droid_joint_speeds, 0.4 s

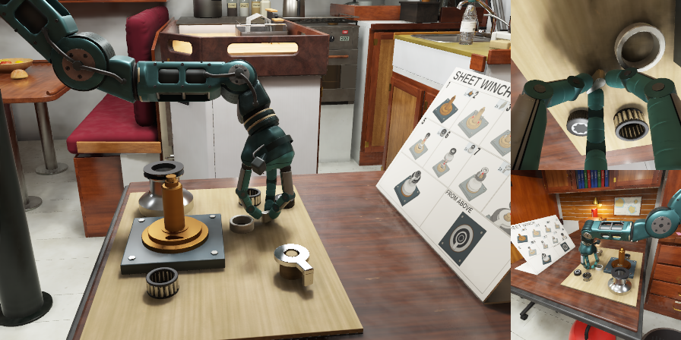R joints -9 33 55 -32 -62 -124, 607 32 32, 0 0 -100, -79 61 -1, 13, tips 0 -13 152, 18 10 153, -9 5 153. Torso joints 717. Base. Camera 630 -761 417, -5 93 -36, 100 6 -1

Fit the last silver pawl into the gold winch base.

[0.00, 0.00, -0.03, -0.01, 0.02, 0.02, 1.00, 0.000, 0.000, 0.000, 0.000, 0.000, 0.000, 0.000, 0.000, 0.000, 0.039, 0.000, 0.000, 0.000]
